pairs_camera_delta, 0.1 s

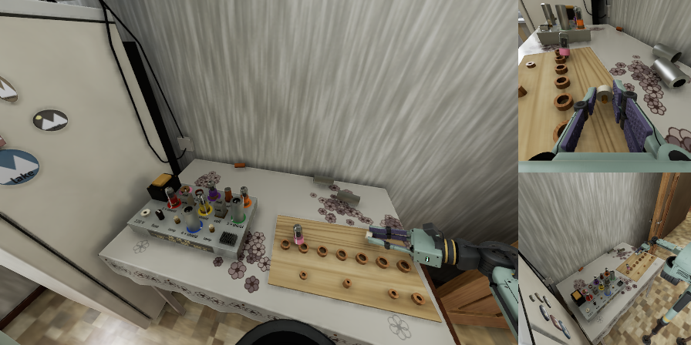R 381 210 567, -77 -1 64, 55 -52 65, 26. Base. Head 20 38. Camera 566, 0 -79 -62

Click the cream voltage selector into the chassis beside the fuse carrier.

position x=-1 y=+1 z=+1 rotation rx=+0.4 ry=-0.2 rz=+0.8 grip=-6 | base forward=+0 left=+0 turn_left=+0.0
